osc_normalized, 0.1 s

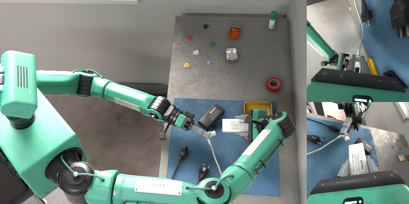R 668 -347 115, -21 69 -69, 61 64 46, 50. L 564 -286 85, 33 -93 -17, 38 30 -88, 16. Camera 11 -875 1627, 27 46 -85, 77 -63 -9

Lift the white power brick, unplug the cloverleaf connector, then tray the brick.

[0.033, 0.004, -0.010, 0.020, 0.033, -0.103, 0.28, 0.031, -0.010, -0.006, -0.010, 0.093, 0.057, 1.00]
